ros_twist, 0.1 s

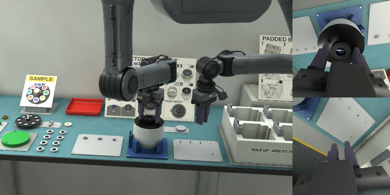R 145 -107 157, 0 0 -100, 48 -88 0, 19. L 240 71 140, 0 -1 -100, 63 78 0, 58. Base. Camera -968 487 780, 87 -29 -40, -30 -95 4

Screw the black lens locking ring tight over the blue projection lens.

right_twist: {linear: {x: 0.000, y: 0.000, z: 0.000}, angular: {x: 0.00, y: 0.00, z: 0.00}}
right_gripper: {position: 0.019}
left_twist: {linear: {x: 0.000, y: 0.000, z: 0.000}, angular: {x: 0.00, y: 0.00, z: 0.09}}
left_gripper: {position: 0.055}
cmd_vel: {linear: {x: 0.000, y: 0.000}, angular: {z: 0.00}}
